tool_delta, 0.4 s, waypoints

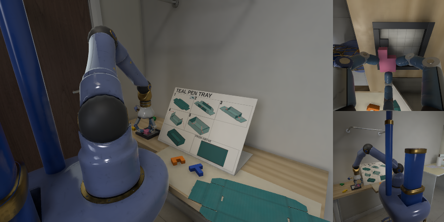R -119 408 871, 1 100 0, 96 0 28, 35, tips 0 -29 133, 21 13 133, -19 11 132. Base. Camera 439, -1 32 95, 100 3 0

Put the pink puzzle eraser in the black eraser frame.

R498504506499501501486t500507497i494492496m503497498 B500500500
